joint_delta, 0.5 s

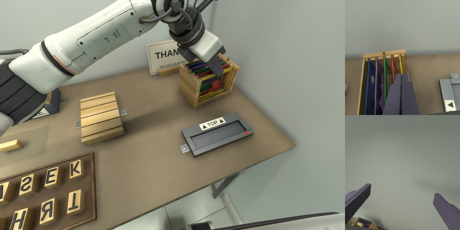R joints 151 -14 130 34 94 82 -20, 602 -60 609, 67 64 -37, 53 -77 -36, 128. L joints 84 1 -69 77 -104 68 4, 521 -197 115, 23 -61 -76, -94 -35 0, 1. Torso joints 222. Camera 146 -10 386, 63 -8 -77, -13 -99 0

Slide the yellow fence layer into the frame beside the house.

L500500500500500500500515
